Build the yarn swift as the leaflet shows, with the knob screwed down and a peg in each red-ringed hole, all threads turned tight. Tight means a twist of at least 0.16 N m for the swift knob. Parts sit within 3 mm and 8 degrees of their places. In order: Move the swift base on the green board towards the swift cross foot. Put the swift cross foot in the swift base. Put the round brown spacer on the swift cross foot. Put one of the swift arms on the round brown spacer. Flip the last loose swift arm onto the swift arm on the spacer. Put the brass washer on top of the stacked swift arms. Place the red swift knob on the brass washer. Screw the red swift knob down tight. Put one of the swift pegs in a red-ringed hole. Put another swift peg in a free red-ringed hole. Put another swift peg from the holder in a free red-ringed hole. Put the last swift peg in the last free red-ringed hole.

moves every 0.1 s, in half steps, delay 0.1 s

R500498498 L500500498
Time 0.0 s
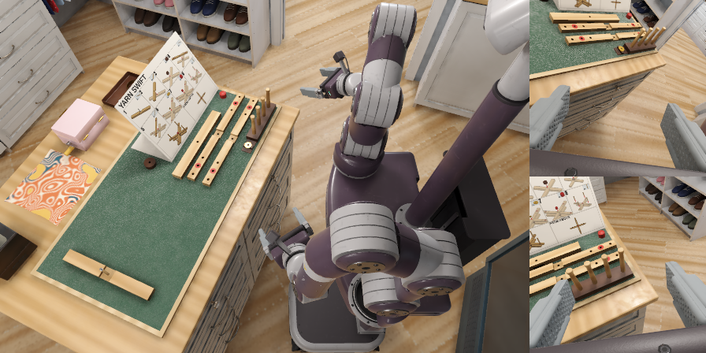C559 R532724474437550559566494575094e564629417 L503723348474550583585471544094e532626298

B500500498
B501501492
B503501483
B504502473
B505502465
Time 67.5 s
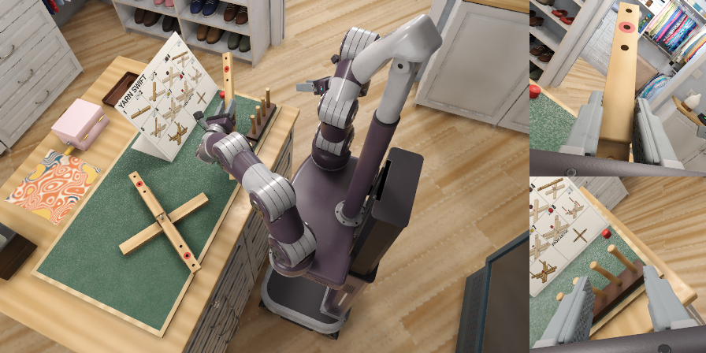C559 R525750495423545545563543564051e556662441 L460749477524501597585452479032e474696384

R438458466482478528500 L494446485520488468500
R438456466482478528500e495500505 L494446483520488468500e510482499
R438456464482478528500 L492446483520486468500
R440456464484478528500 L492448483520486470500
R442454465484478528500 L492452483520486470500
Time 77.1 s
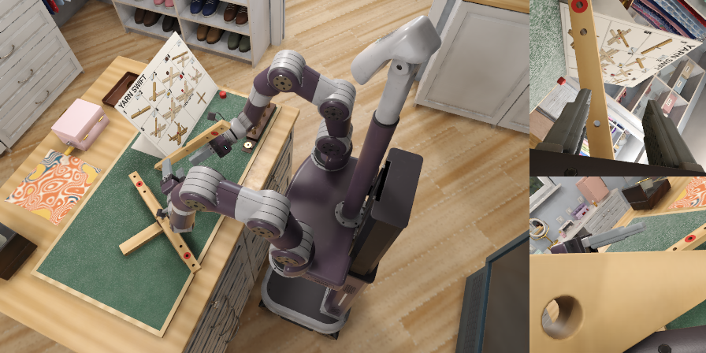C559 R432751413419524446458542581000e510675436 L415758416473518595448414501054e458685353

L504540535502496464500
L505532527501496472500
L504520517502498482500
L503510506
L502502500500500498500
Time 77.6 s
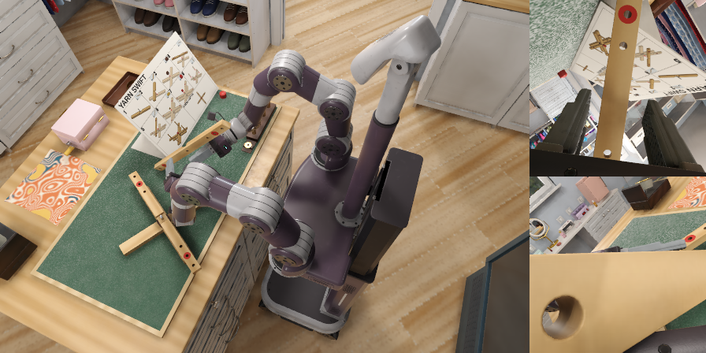C559 R432751413419524446458542581000e510675436 L416768424476522594427432497054e455691359

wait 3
L502498500
hold
L504498502
hold
hold
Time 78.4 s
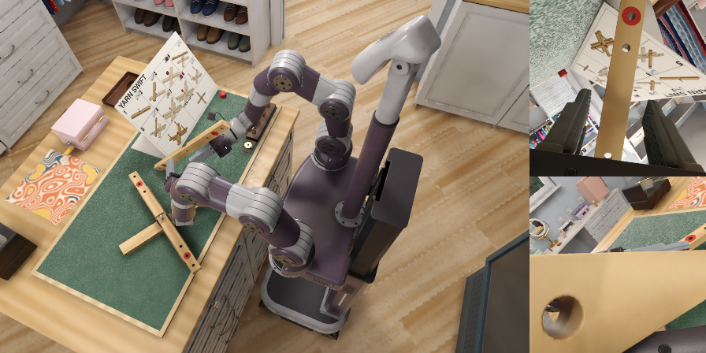C559 R432751413419524446458542581000e510675436 L416768425476522594426433497054e454692359

hold
L499500512500500500496
L495502526
L496502536
L495500538
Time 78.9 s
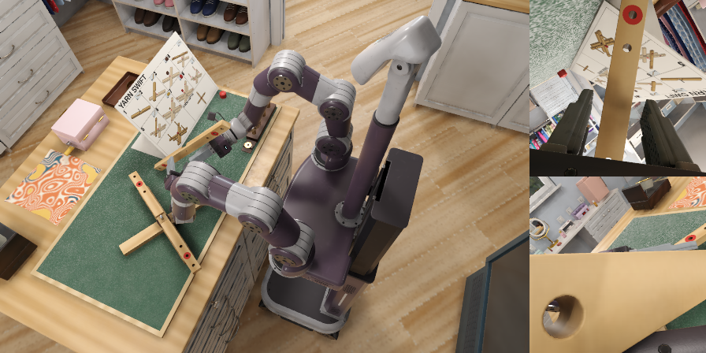C559 R432751413419524446458542581000e510675436 L415769427476522594426433497050e454693361

L498500536
L498498530
L502498516
hold
hold
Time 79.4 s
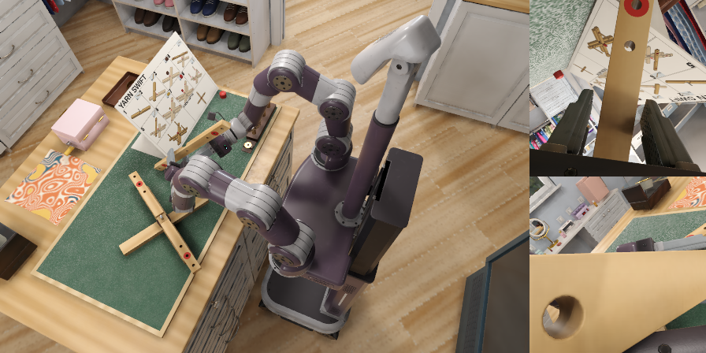C559 R432751413419524446458542581000e510675436 L414769436476522594426433497050e455694366

R502498498 L502498498500500500460
L502498498500500500460
L502498500500500500461
hold
hold
L502498498
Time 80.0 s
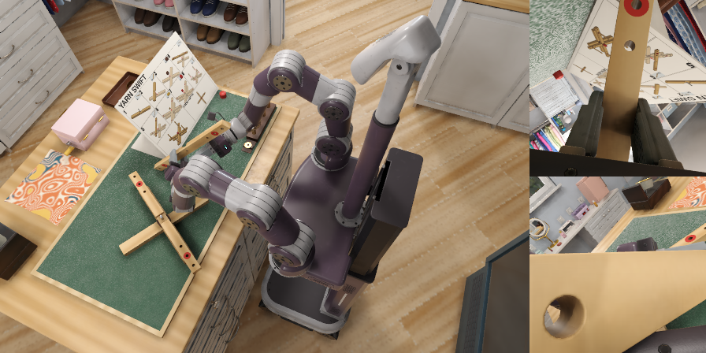C559 R432751413419524446458542581000e510675436 L414769436476522594426433497031e455694366

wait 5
L502498496
hold
hold
hold
R517498506 L503484490501504506500
R538496515500500500540 L502466480501508510500
R565494528502502500540 L502450470500514518500
R581494542504504499537 L504446464501520524500
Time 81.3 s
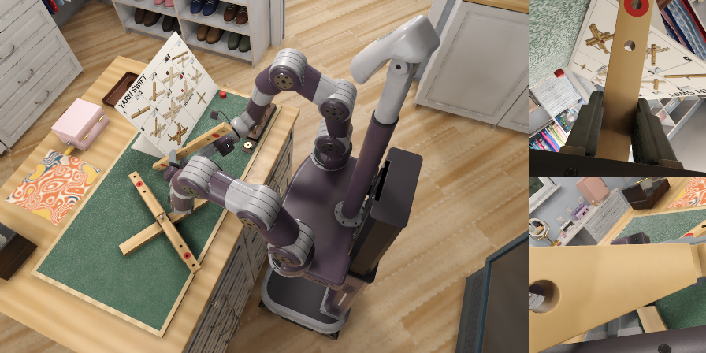C559 R436750414419524446458542581009e512674436 L414766433477521595429430499031e455692364

R585498563511508493500 L502458464501526526500
R577502578515512490500e556470519 L502478468501528526500e492498481
R572506590520516488500 L499492472501526528500
R569506591520518488500 L500496470501526528500
R569504591522518489500 L500496470501526526500
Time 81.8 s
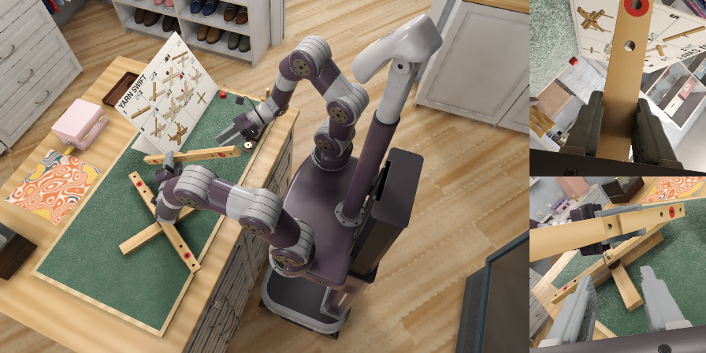C559 R456750432416533456468535588046e527668441 L415758425494517598449415512031e453690356

R571502591522518489500 L502494470501526528500
R571504591522520489500 L503494472501526528500
R573504594522520487500 L503496474499526526500
R573504594522520487500 L503496478499526526500
R571504595522520487500 L504498480501526526500
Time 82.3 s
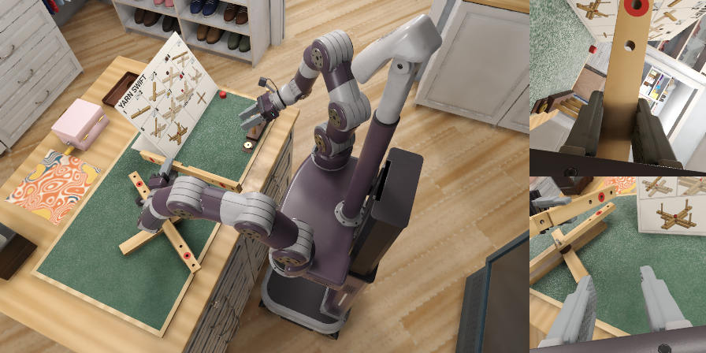C559 R474751456415547478486520597046e539663440 L415758418514517597476405520031e449694351

R569504593522518489500 L506498485501526526500
R568502587520518488500 L504500486501528526500
R552502567515514490500 L504500486499528526500
R537502545511510493500 L505500489501526526500
R519500523 L507500491501526526500
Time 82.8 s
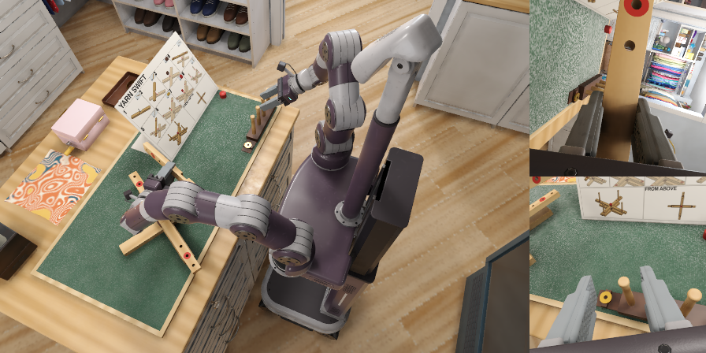C559 R490752478418557500502504600046e545662440 L415758414533523591506403522031e445698350

L507502493501526526500
L505502495499526526500
L505500495501526526500
L507500495501528526500
L505500495503528527500
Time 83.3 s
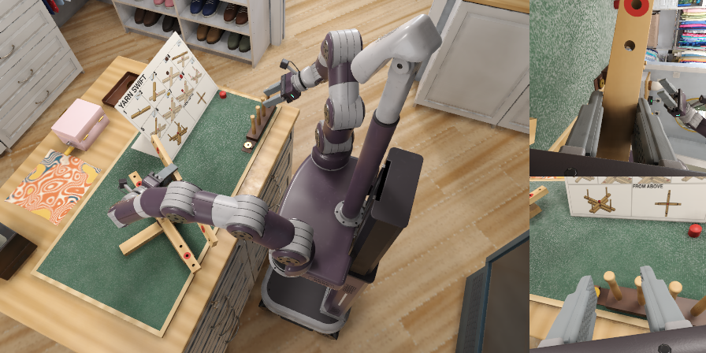C559 R492752481418558503504501600046e546662440 L417759412548532582535408516031e443700352

L505502495503526527500
L505502495503526527500
L505502495503526527500
L503500494503526529500
L503500494504524529500
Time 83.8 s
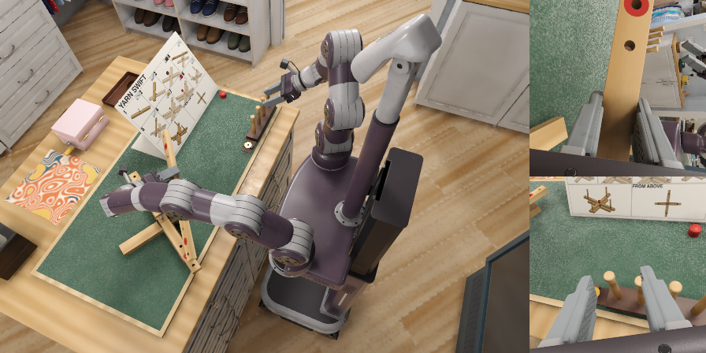C559 R492752481418558503504501600046e546662440 L417760411558543569559419501031e442703355

L503500494505524527500
L503502494503526527500
L503500494503526527500
L503500494505526527500
L501500494504524529500
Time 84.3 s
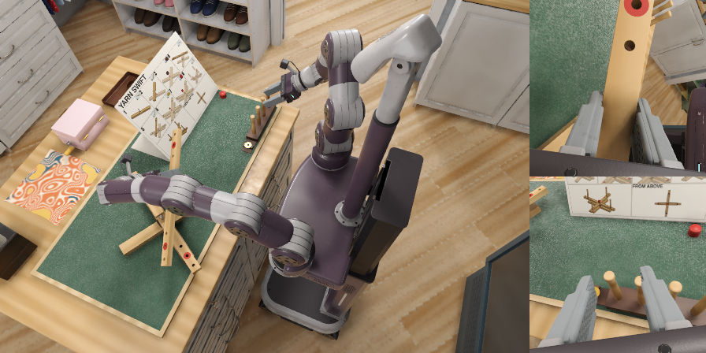C559 R492752481418558503504501600046e546662440 L417761410560555557575437482031e443702357

L501502492504526529500
L501502492505526527500
L501504492507526527500
L499504490506524529500
L501506488504526529500
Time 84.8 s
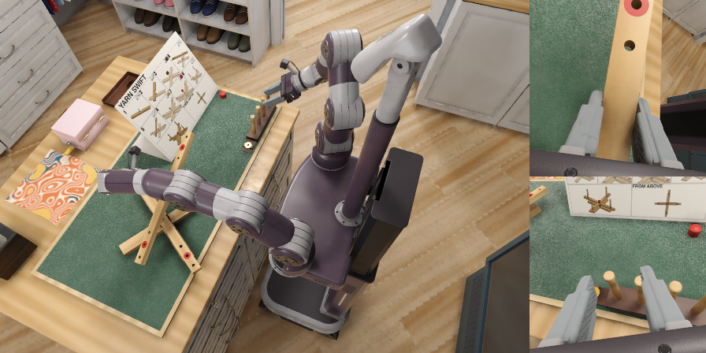C559 R492752481418558503504502600046e546662440 L417762408557567547582459459031e445700359

L502508486503526529500
L500512484503526527500
L498514480505526527500
L501522474505526527500
L502532466503526527500
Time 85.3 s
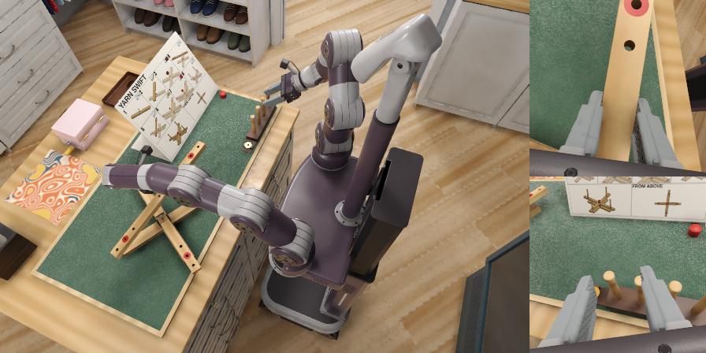C559 R492752481418558503504502600046e546662440 L417765405549579537577482438031e449695360

L503542456501526526500
L502550450501526524500
L503542456500520520500
L502528468498512514500
L502512484499506508500
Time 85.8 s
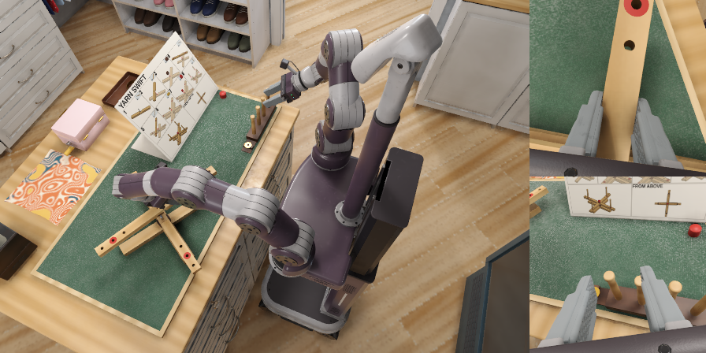C559 R492752481418558503504502600046e546662440 L417777394539587530562499422031e452692357

hold
L502498498
hold
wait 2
L502500498
L500504498
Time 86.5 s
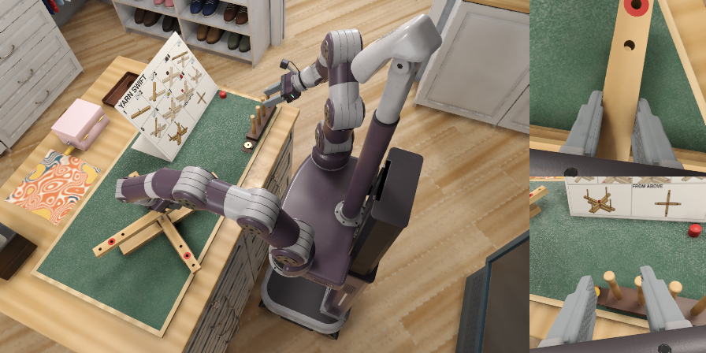C559 R492752481418558503504501600046e546662440 L417778392537589528560501420031e452692356

L500508498
L500510498498500502500
L502510498
L502508498
L502508498
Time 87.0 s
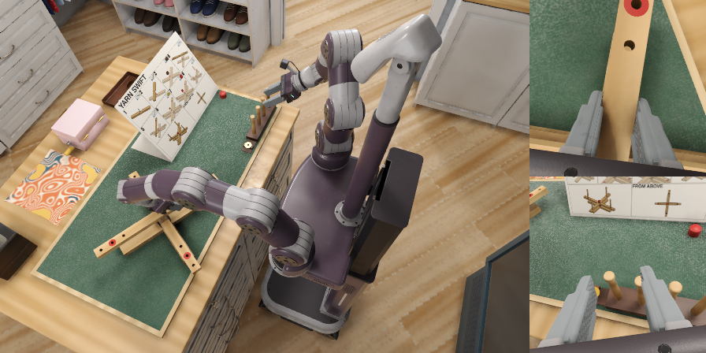C559 R492752481418558503504502600046e546662440 L417781392536589528560500420031e452693357

L500508498
L500508498
L502508500
L502506500
L502504498
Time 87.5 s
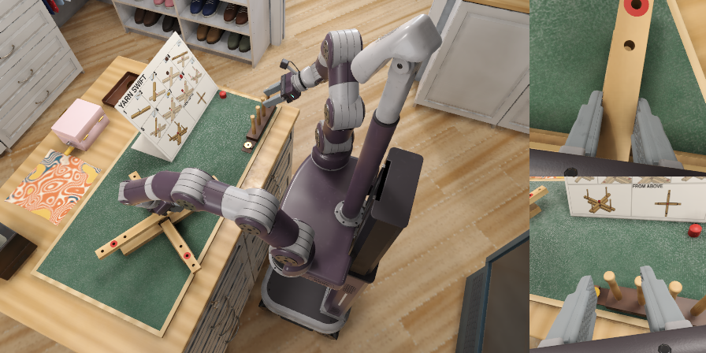C559 R492752481418558503504501600046e546662440 L417784392536589528560500420031e451695357

L500504498
L502504498
L502504498
L502504498
L500506498
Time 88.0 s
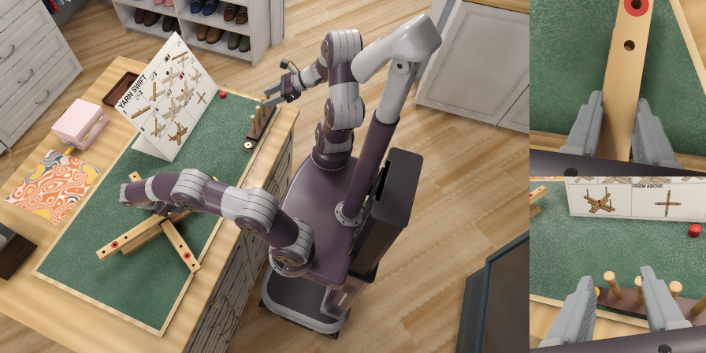C559 R492752481418558503504501600046e546662440 L417786392536589528560500420031e451696357

L500506498
L500504498
L502504498
L502504498
L502506500
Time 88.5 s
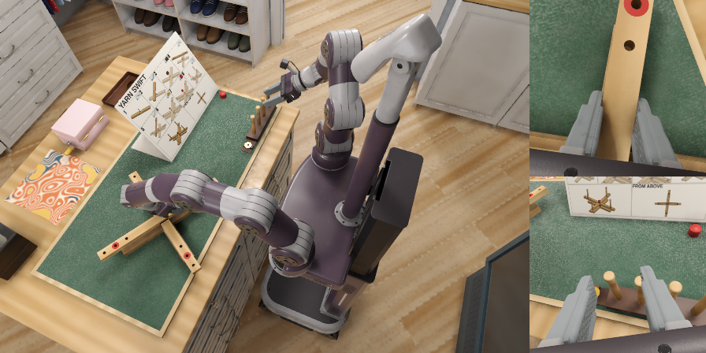C559 R492752481418558503504501600046e546662440 L417788392536589528560500420031e450697357

L500506500
L500508498
L500508498
L502508498
L502506498
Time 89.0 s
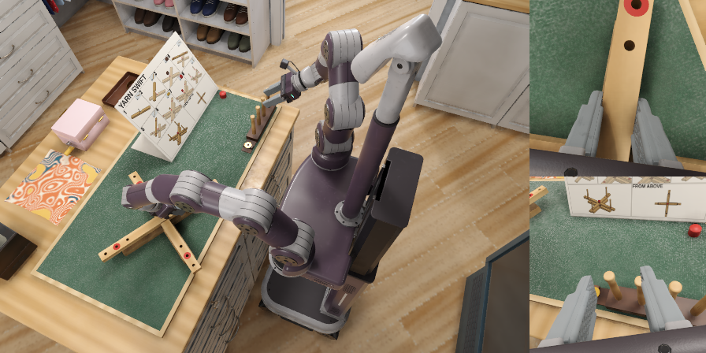C559 R492752481418558503504502600046e546662440 L417790392536589528560500420031e449698358

hold
hold
L502500498500500500517
hold
hold
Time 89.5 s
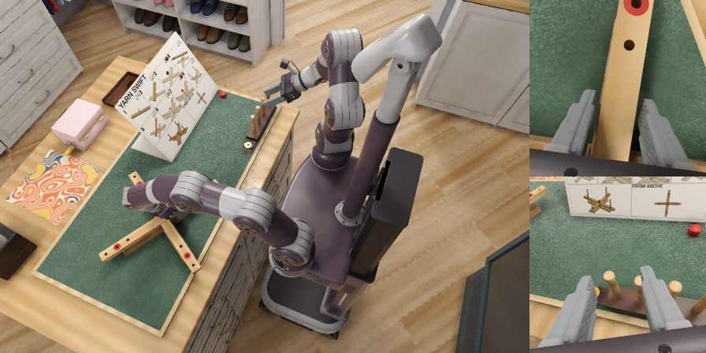C559 R492752481418558503504502600046e546662440 L417791392536589527560500420048e449699358

hold
L502488498
L502472498
L509454509502498498488
L523442527504496497500
L542448550507492495500
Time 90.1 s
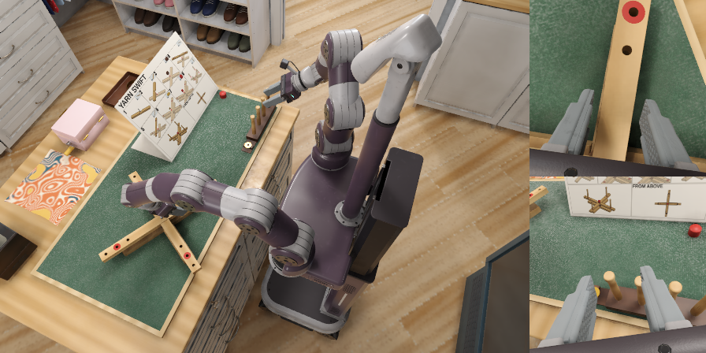C559 R492752481418558503504501600046e546662440 L418786393536589528561500421047e451696358

L560468572511486491500
L572486586513482490500
L575492590513482490500
L575492590513482490500
L574494588514482488500
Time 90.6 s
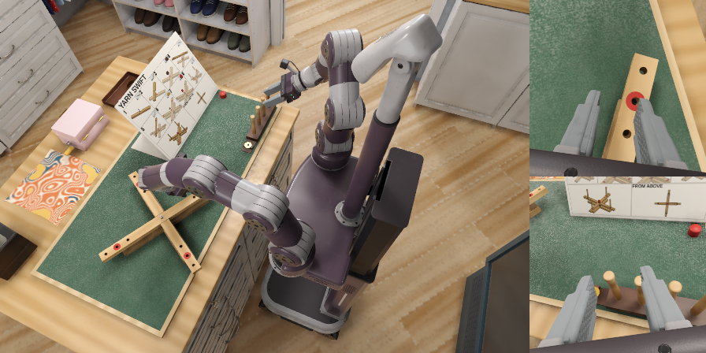C559 R492752481418558503504502600046e545662440 L433779411537584540570503429036e460689363

L576498588516482488500
L573502590515482490500
L574504588515482490500
L574508588515480490500
L574510588516480488500
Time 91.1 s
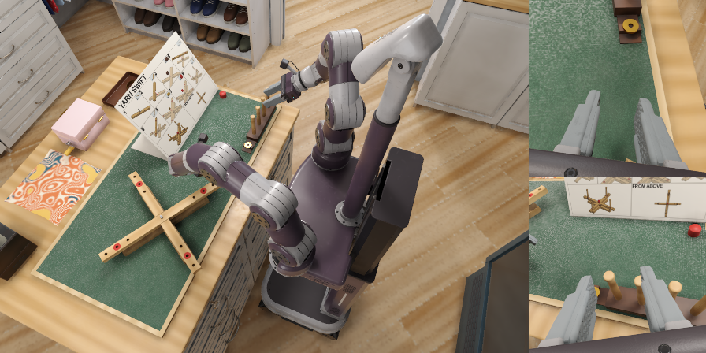C559 R492752481418558503504502600046e545662440 L452779435537575555581503441036e468688371

L572512588513482490500
L568514585513482490500
L568514583515482490500
L558512570513484492500
L542508550509488495500
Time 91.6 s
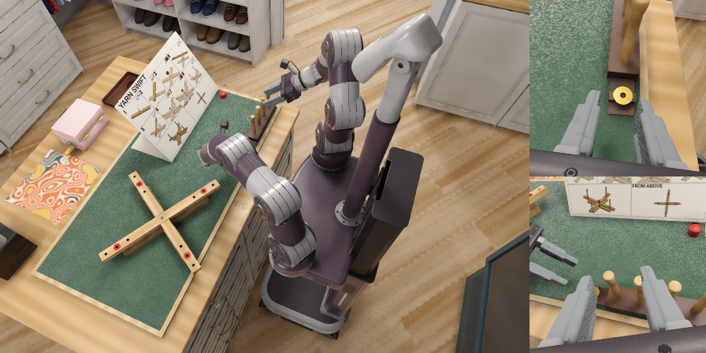C559 R492752481418558503504502600046e545662440 L470783458534565568589501455036e477693381

L525504527506492497500
L511500509
hold
hold
L500500498
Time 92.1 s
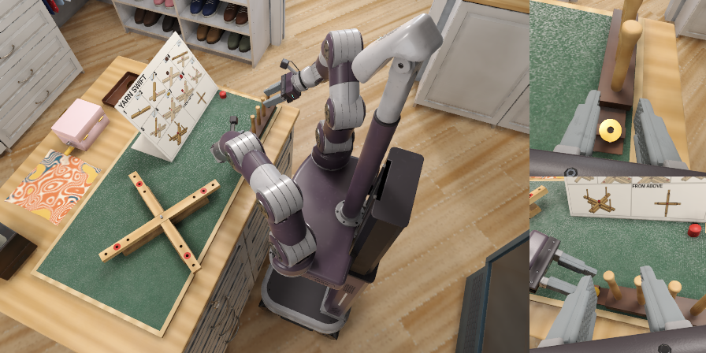C559 R492752481418558503504502600046e545662440 L476784465531561573592500460036e481696385

hold
hold
hold
L498500498
hold
hold
